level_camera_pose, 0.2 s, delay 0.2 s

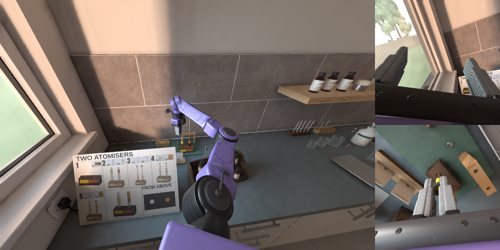R -58 489 668, -1 100 1, 43 0 90, 12. L -321 56 -150, -29 -23 93, 78 50 37, 94. Base. Head -75 33. Camera 648, 0 54 84, 100 0 0
R485622417499600501543500590012 L420514213471477593578550537094 B500500500 E500500

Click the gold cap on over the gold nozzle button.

R502623416500600500544500590007 L420514213471478593578550537094
